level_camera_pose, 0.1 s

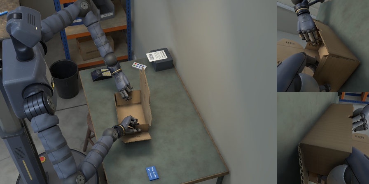R -3 1506 1126, 81 56 15, -17 -1 99, 0, tips 14 39 124, 23 52 125, 7 51 125, -10 43 56, -22 42 51. L -58 1487 1343, 51 86 -5, -10 11 99, 21, tips 15 -35 124, 24 -73 125, 6 -69 125, -10 -42 57, -21 -41 52. Base. Camera 1543, 0 74 68, 100 0 0
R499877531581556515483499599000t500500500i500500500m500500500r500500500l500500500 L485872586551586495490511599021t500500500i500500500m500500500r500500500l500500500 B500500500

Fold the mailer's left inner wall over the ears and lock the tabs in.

R500879531582556514483500599000t505530486i497489495m498486493l501500500 L486873586549587507485501599005t500494498i500501500m500502500
